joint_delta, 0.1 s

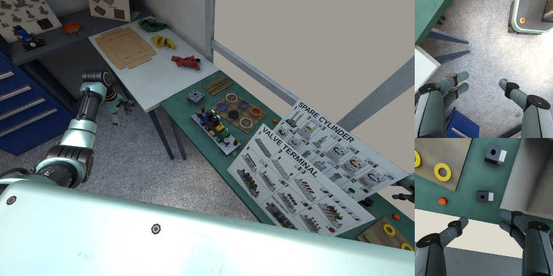R joints 8 56 56 57 -78 -92, 391 -667 105, 1 1 -100, 44 90 1, 55, tips 0 -36 145, 12 36 146, -12 35 146. L joints 27 31 69 29 -99 -9, 529 473 146, 0 -1 -100, -100 -2 0, 53, tips 0 36 145, 12 -34 146, -12 -35 146. Torso joints 893. Base. Camera 120 10 788, 50 9 -86, 17 -99 0

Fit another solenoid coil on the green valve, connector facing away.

R450483515504540552501t500500500i500500500m500500500 L500500500500500500501t500500500i500500500m500500500 B500500500
